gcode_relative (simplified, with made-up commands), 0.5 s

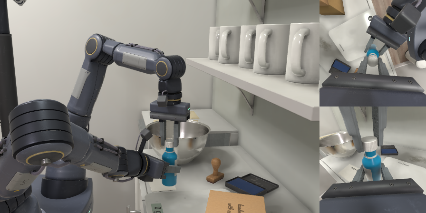R 445 63 124, 58 74 -34, 79 -61 0, 44. L 442 61 205, 1 1 -100, -97 23 0, 29. Camera 531 -839 526, -13 96 -23, 99 13 1

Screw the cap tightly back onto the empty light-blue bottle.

T1 G91 G1 X0.0 Y0.0 Z0.0 A0.0 B0.0 C0.0 S38.5
T2 G91 G1 X-0.2 Y0.3 Z-3.4 A0.0 B0.0 C0.0 S22.8
